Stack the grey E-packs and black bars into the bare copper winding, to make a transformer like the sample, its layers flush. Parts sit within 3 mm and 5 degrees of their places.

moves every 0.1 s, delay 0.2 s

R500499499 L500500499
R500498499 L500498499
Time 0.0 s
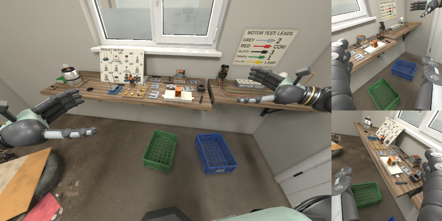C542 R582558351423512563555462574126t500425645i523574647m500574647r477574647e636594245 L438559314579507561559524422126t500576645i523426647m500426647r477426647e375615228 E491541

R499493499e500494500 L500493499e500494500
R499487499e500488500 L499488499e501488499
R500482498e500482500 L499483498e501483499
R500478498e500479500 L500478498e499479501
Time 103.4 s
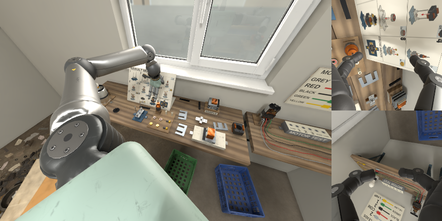C546 R659636234561577521423549541038t500471629i523602629m500527631r477601631e617558145 L488619423507587549544453577087t500553646i523397629m500448647r477399631e419553353 E545546

L470516505486519517500e521493510
L472519501484518515500
L474524496482517513500e528495511
L477530492480516512500m500499500e537494513
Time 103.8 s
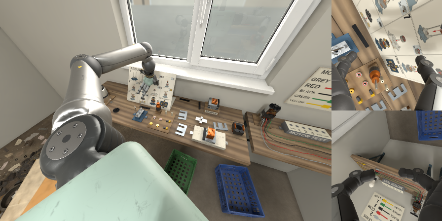C546 R659636234561577521423549541038t500471629i523602629m500527631r477601631e617558145 L472625430493594532578485561110t500565645i523397629m500437647r477399631e425551356 E545546

L479534488479515510500e545498514
L481540484478514508500e550510513
L482541483478513507500e558523511
L484540482480512507500
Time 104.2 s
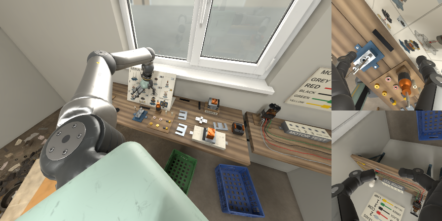C546 R659636234561577521423549541038t500471629i523602629m500527631r477601631e617558145 L461639426481598506590515540112t500566645i523397629m500436647r477399631e440550361 E545546

L490530488486509505500
L495521492492505502500e539532497
L498510495497502501500e520518497
hold
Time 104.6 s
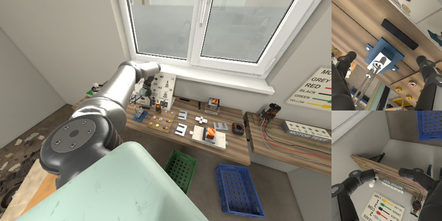C546 R659636233561577521423549541038t500471629i523602629m500527631r477601631e616558145 L454656420470594483593533516112t500566645i523397629m500436647r477399631e463563364 E545546

L499499498
hold
L500500499
L502504501
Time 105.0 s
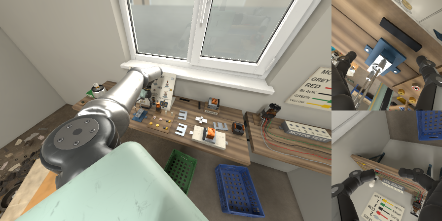C546 R659636233561577521423549541038t500471629i523602629m500527631r477601631e616558145 L454658419469593481593534514112t500566645i523397629m500436647r477399631e468567364 E545546

L503508501501499500500
L503509500
L500507499
L499504498
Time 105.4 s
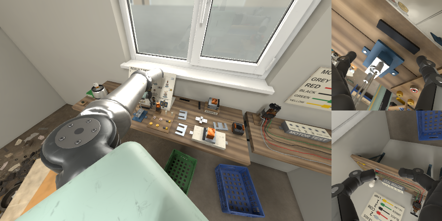C546 R659636233561577521423549541038t500471629i523602629m500527631r477601631e616558145 L455660420469593481593534515112t500566645i523397629m500436647r477399631e471571363 E545546

hold
hold
L499501498500500500500
hold
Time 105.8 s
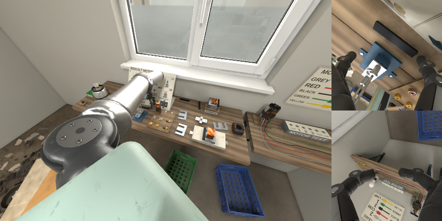C546 R659636234561577521423549541038t500471629i523602629m500527631r477601631e616558145 L455662420469593481593534515112t500566645i523397629m500436647r477399631e472573362 E545546

Lt500500499
L498500498500501501500
L496498500501503505500
L494496501503506509500e501493502
